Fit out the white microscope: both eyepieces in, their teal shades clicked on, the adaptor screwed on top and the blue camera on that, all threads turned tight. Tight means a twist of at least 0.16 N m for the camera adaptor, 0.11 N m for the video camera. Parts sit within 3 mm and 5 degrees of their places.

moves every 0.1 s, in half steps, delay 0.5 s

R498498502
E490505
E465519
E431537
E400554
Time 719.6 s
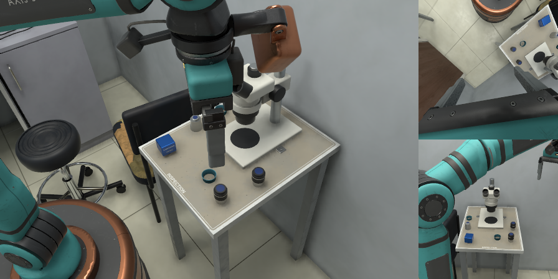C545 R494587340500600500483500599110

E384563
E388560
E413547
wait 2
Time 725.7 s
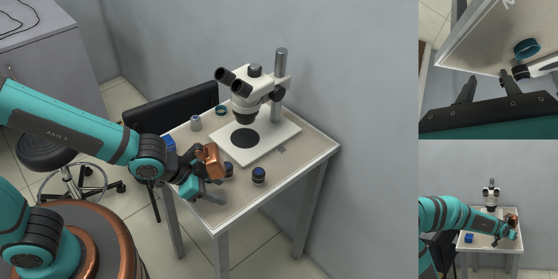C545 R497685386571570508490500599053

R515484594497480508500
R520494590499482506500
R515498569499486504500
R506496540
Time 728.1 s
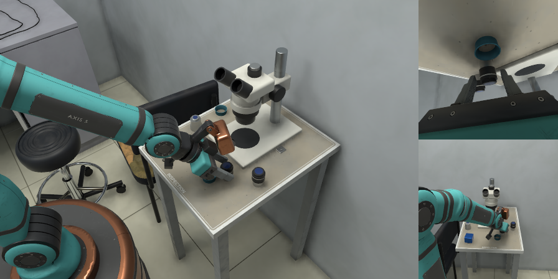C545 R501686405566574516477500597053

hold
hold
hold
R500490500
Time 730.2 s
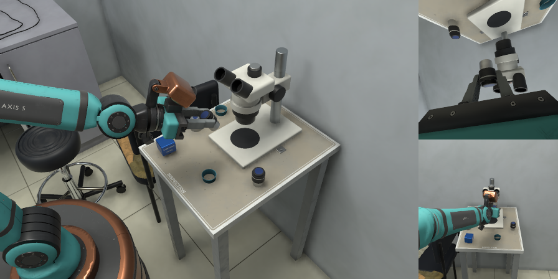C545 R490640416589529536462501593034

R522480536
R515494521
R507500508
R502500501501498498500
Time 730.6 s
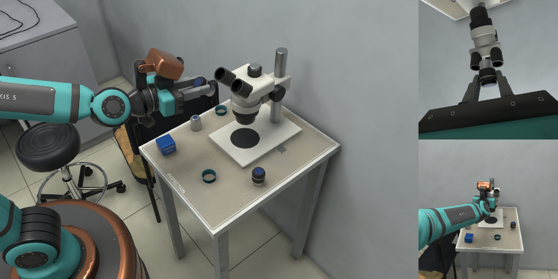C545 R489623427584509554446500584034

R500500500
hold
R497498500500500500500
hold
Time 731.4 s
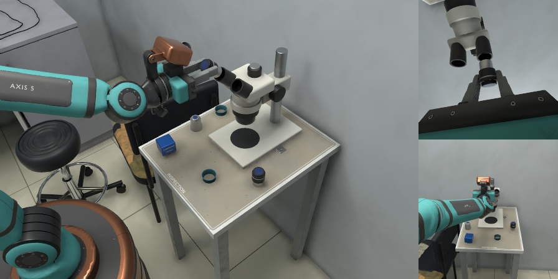C545 R492620433579504561439500579034

R505506504
R505508506
R505508506
R506508505
R506508505
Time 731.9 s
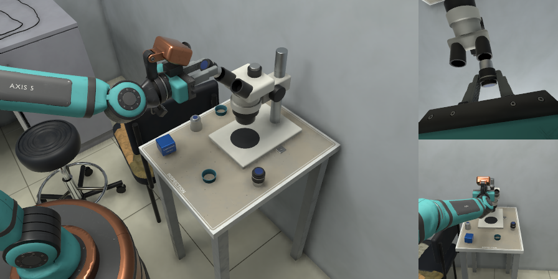C545 R492620433579504561439500579034

R508508506
R508510506
R508510506
R506508505
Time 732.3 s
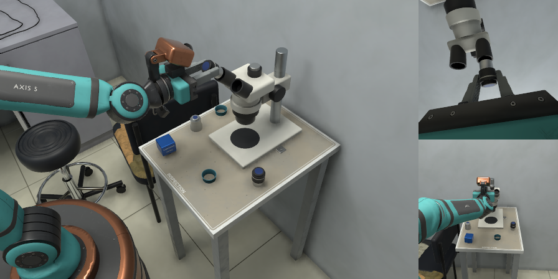C545 R493621434579504561439500579034

R505508506
R505508506
R506508505
R506506505499500502500
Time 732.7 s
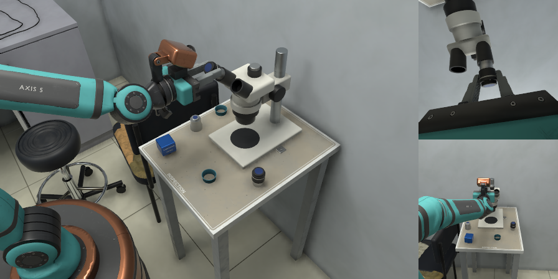C545 R495623435579504561439500579034

hold
R500500503
hold
hold
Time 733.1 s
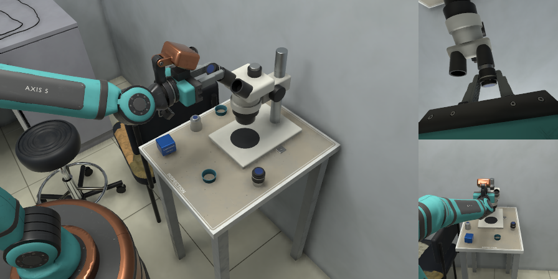C545 R496625436579504561439500579034

hold
R498498499501500498519
hold
hold
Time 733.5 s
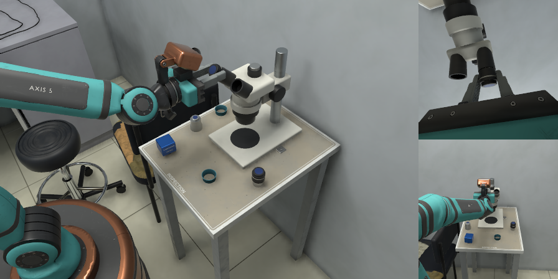C545 R497626437579505561439500579034

R498498499500500500500
hold
hold
R494498498
R488498493
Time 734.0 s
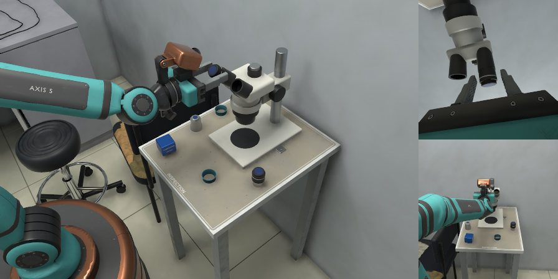C545 R497626437579504561439500579053

R476500482
R460502467499504502500
R458518453496508505500
R465542443491518511500
R485568436487526518500
R505590435483532524500
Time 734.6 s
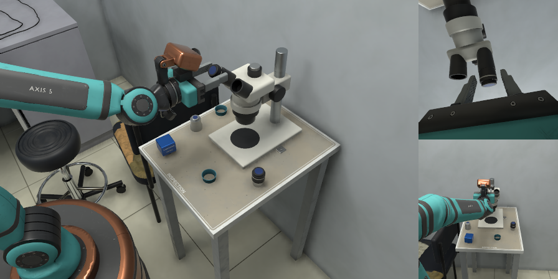C545 R496626437579505561439500579053

R519598431480534530500
R532600428479534534500
R542596427480534537500
R549592426481534540500
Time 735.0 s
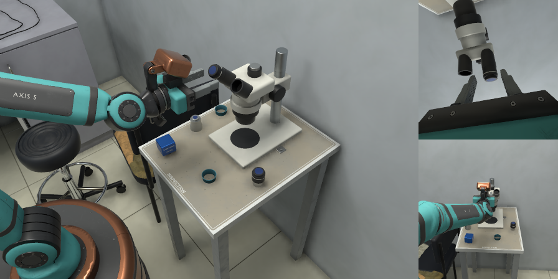C545 R491628430581507558442500581053

R553586427482532542500
R557580427485528546500
R563576430487524546500
R567574434491522547500
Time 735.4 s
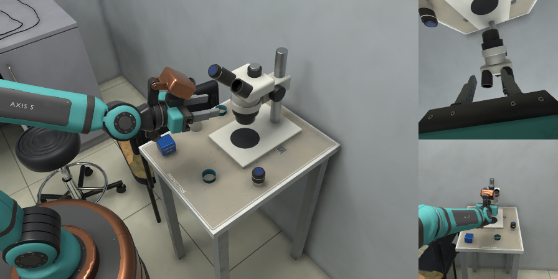C545 R494645418588527540458501591053

R566572443493518544500
R559568458496512538500
R546556474499506526500
R529540487499504516500
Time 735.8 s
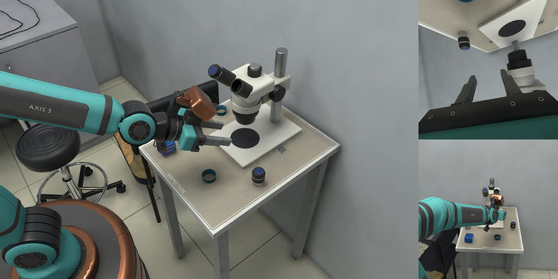C545 R502659407584550522474502596053

R515522495
hold
hold
hold
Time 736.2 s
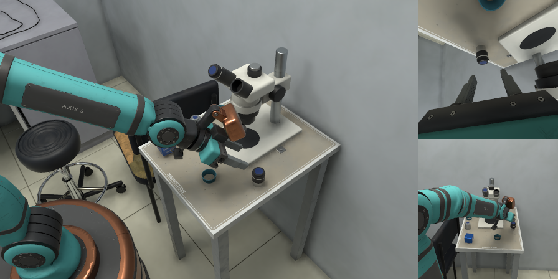C545 R512669400573567513482501598053

R502502500
R506510501
R515524505
R523536506
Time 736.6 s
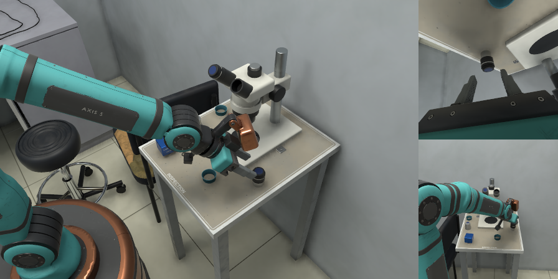C545 R516675398568572511484500599053

R529546507
R531548507500498498500
R526538504
R518526503
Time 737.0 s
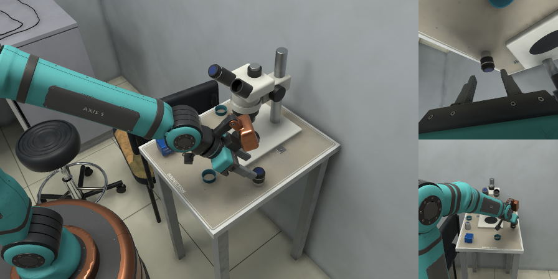C545 R516676398568572511484500599053

R508512501
hold
hold
hold
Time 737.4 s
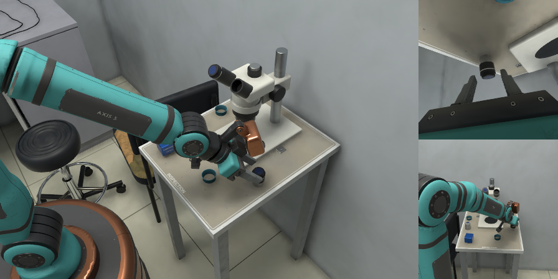C545 R520682399568572511484500599053

R500498500500500500469
hold
hold
hold
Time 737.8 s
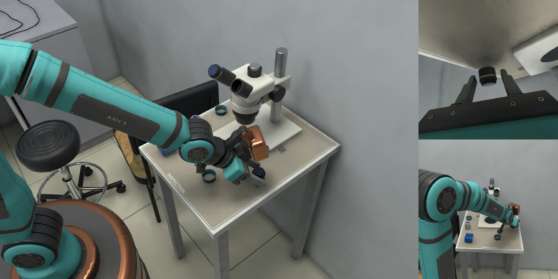C545 R523686400569572512483500599053

hold
R498490500
R498480500
R494454499499500494500
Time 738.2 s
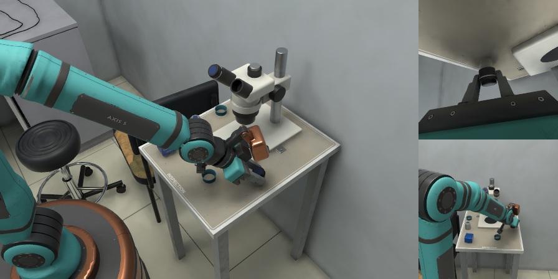C545 R523686400569572512483500599034

R490428500500500486500
R477402502502498474500
R467388504504496464500
R454380506506494456500
R445380510507490452500
R440382515509488453500
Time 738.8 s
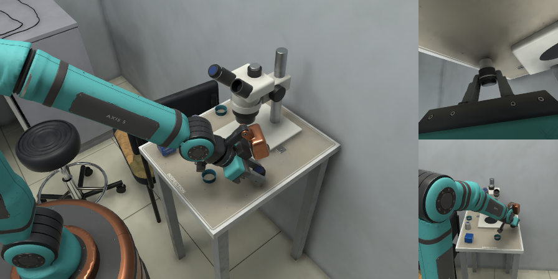C545 R523682400569571512483500599034

R439384521511484453500
R440384524515480456500
R442386530516476459500
R448384534516472461500
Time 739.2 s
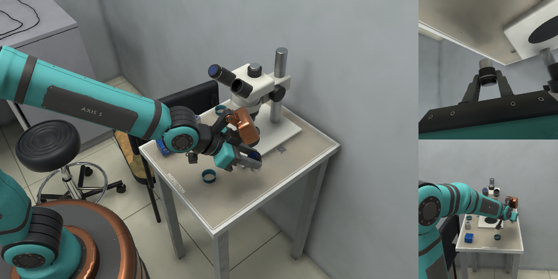C545 R518665400581557515481502598034

R451386538515470463500
R458386543515466467500
R467390547515464471500
R478404551512462477500
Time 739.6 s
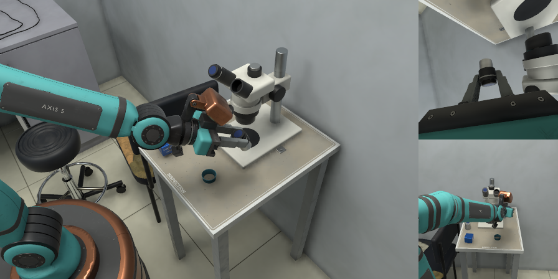C545 R509647403591533525473502596034

R492424552511464483500
R503454548509470489500
R513482539506478494500
R515502527
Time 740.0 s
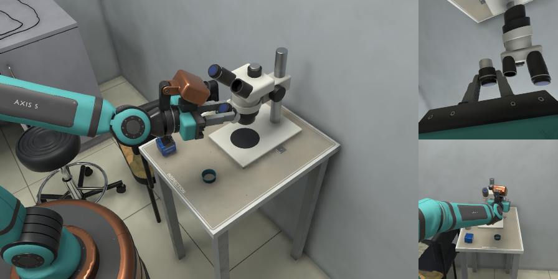C545 R501629409590513541458501591034

R513506517
hold
hold
hold
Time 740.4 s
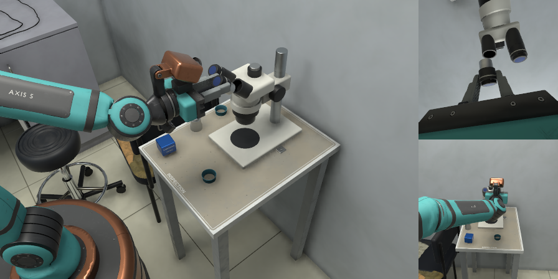C545 R500618417582502558442500582034

hold
R498500499
R500504500
R502506501
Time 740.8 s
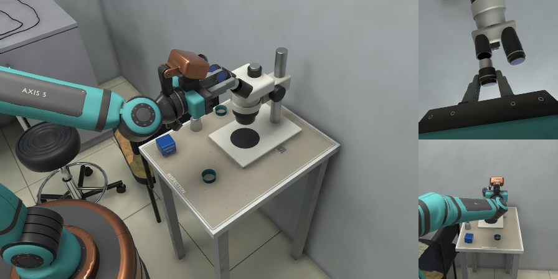C545 R502619420579501561439500579034

R503508502
R505508504
R506508505
R508508506
R507508508
R507508508
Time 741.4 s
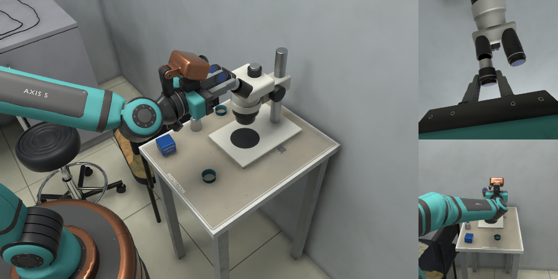C545 R503620420579501561439500579034

R508510506
R508508506
R506508505
R506508505
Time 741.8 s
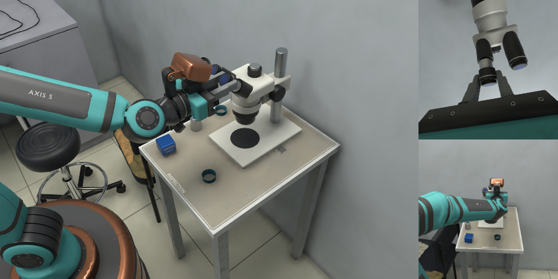C545 R504622421579501561439500579034

R505506504
R505506504
R503504502
R503502502
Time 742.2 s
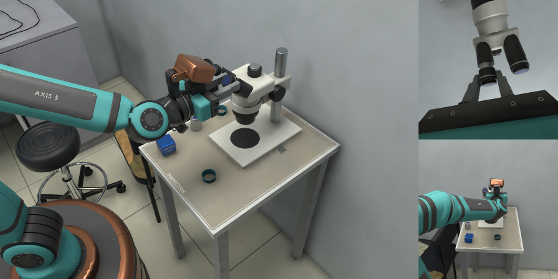C545 R505624422579501561439500579034

hold
hold
R498498499
hold
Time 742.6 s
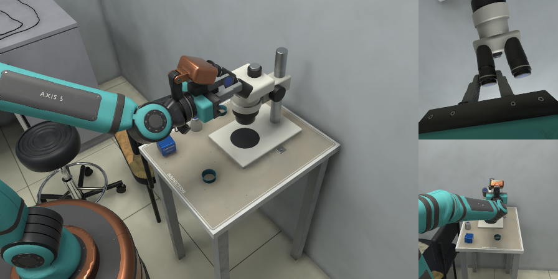C545 R506625423579501561439500579034

hold
hold
R498498499500500500523
hold
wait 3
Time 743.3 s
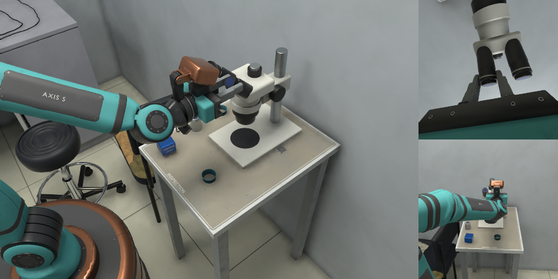C545 R507625423579501561439500579034

R497498500
R496498499
R492498497
R484498491
R470500477500502500500
R454504465499506502500
R443516459495514504500
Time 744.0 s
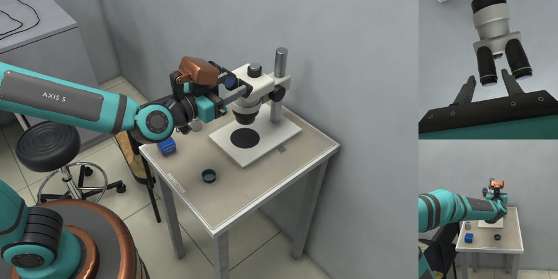C545 R507626423579501561439500579057

R442534461491522508500
R447556467487528515500
R453576473483532522500
R457590475479532529500
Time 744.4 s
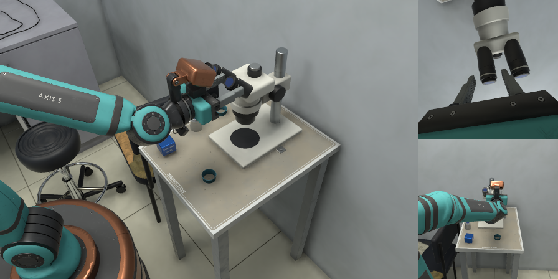C545 R504626422580501561439500580057

R459596479479528534500
R459598479478524538500
R462596478481522542500
R461596475482520542500
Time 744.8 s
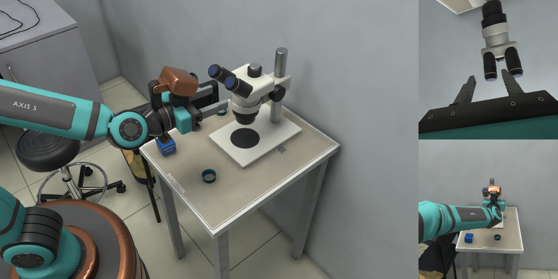C545 R495633415587510549451501587057

R461594474483516545500
R463594472486514546500
R466590470487512546500
R472588470489510547500
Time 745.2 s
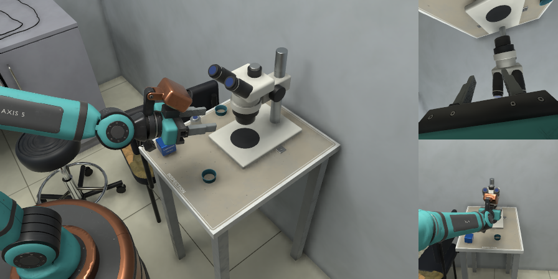C545 R490647412589528535462503593057

R477584472493508546500
R489574480495506538500
R500564485496504530500
R506546493
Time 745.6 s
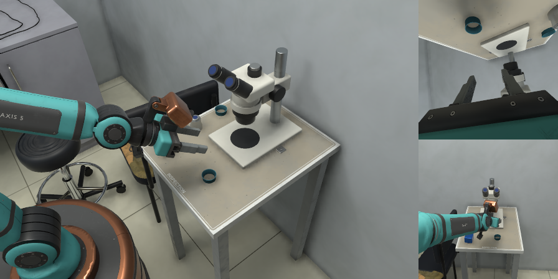C545 R484664407581554523471503596057

R507528498
R504514499
hold
R500500500
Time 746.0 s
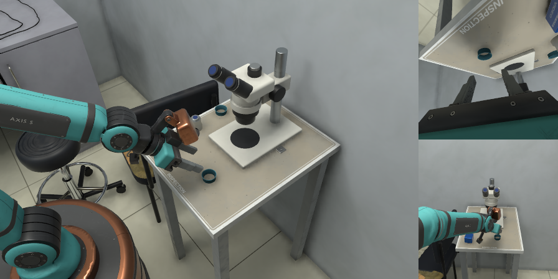C545 R481676404568572518474501597057

hold
hold
hold
R502504501
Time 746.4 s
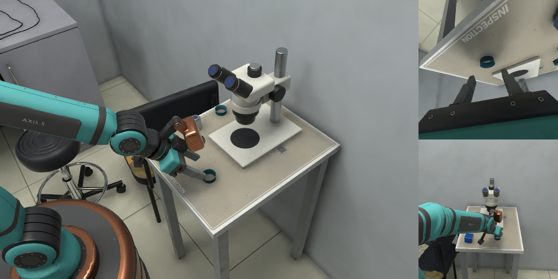C545 R482680403565574517475500597057

R506510502502500501500
R514524504
R521536508
R527546509
R529550510
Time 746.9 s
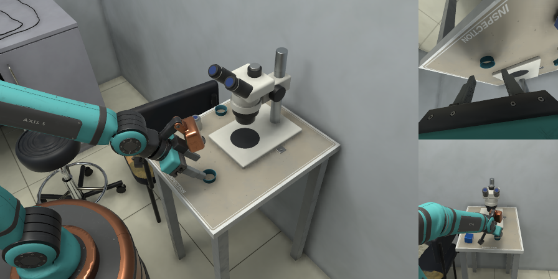C545 R482680403565574517475501597057

R523540508500500500500
R517528505
hold
R504504501
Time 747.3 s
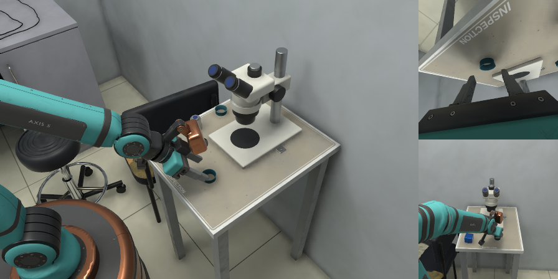C545 R485684404565574517475500597057

hold
hold
R498498499500500500471
hold
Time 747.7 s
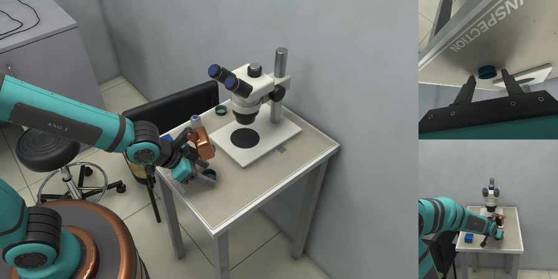C545 R489691405565574517475500597057

hold
hold
R498494499
R498486499
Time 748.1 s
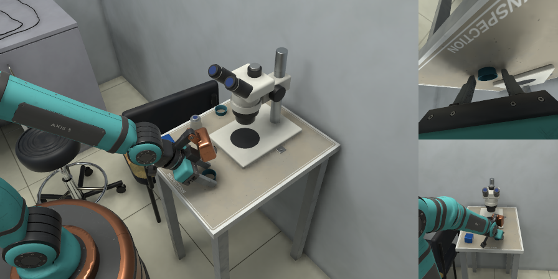C545 R489691405565574517475500597057

R500464500502500494500
R499434502501500488500
R501406502504498476500
R503384505505496464500
R504372507508496455500
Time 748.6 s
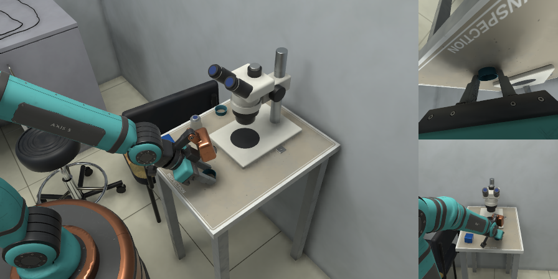C545 R489691405564574517475500597040

R506364510510494449500
R507362512514492448500
R508360515517488449500
R510358517518484451500
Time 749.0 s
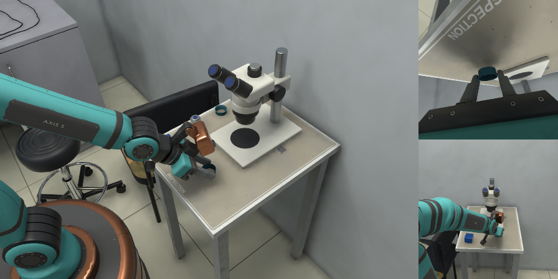C545 R489681406570570518474500597040

R510354522520478454500
R515352526520474458500
R518350528520468460500
R524358531518464466500
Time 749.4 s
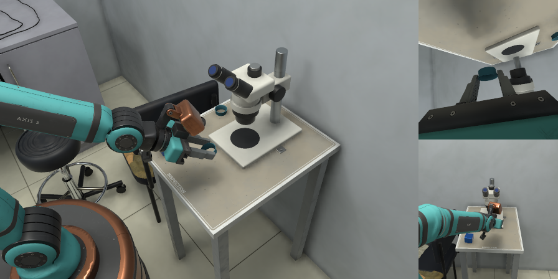C545 R490661407585548524472503596040

R529370534516462474500
R532400534511464483500
R532438532508472491500
R528474527505480496500
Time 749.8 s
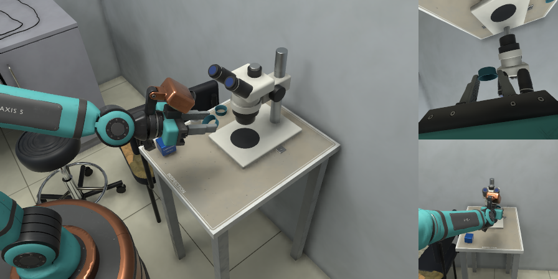C545 R493638410590523537462501592040

R521496519
R512504511
hold
hold
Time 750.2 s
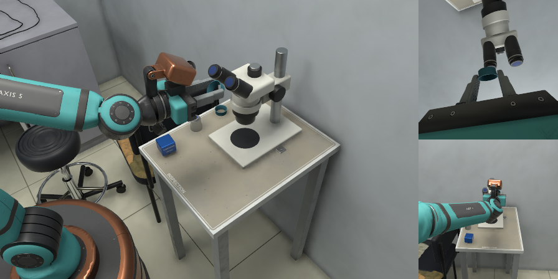C545 R497619416583507555445501583040

hold
R500500500
R502502501
R502506504
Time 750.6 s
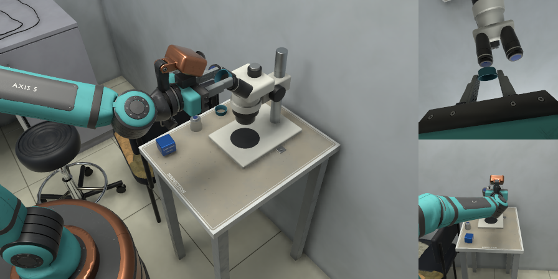C545 R501618419579506561439500579040

R504508505
R504508505
R505508504
R505508504
R504506505
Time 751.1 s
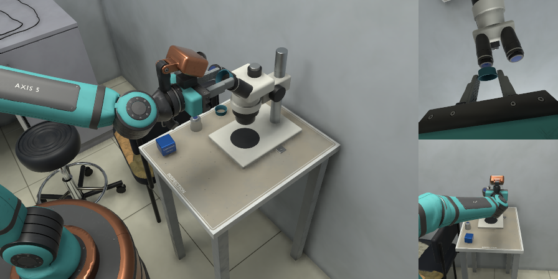C545 R501618419579506561439500579040

R504506505
R502504504
R503504502
hold
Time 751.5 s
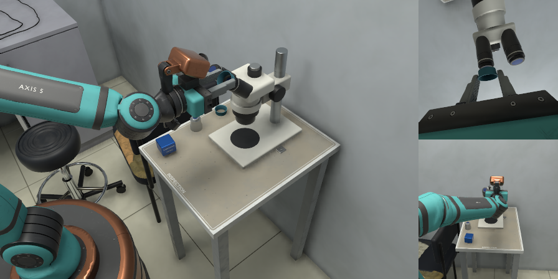C545 R502620420579506561439500580040

hold
hold
R497498500500500500510
hold
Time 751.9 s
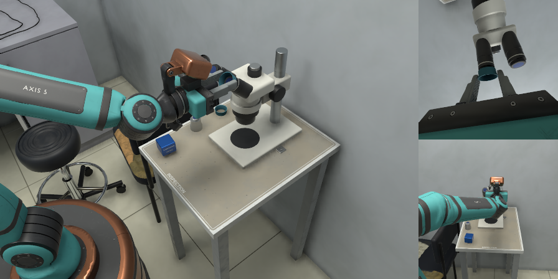C545 R503621421579506561439500580040

hold
hold
hold
hold
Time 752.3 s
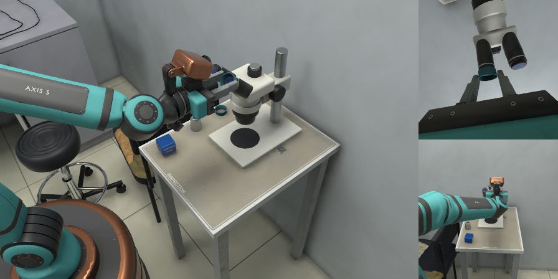C545 R503621421579506561439500579040

hold
R495492496
R490486493
R486480489
R483478487
R484482491
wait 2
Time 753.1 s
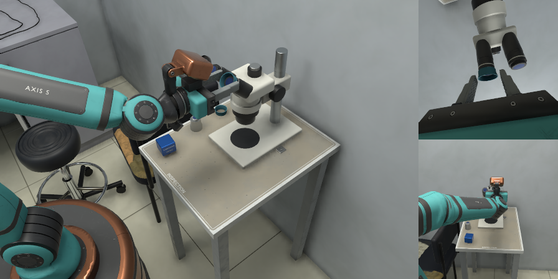C545 R503621421579506561439500579050

R498496499
hold
hold
R498498499498500499474
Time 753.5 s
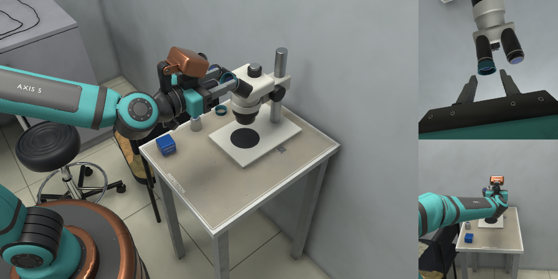C545 R501618419579506561439500579050

hold
hold
hold
R499498502
R500502503
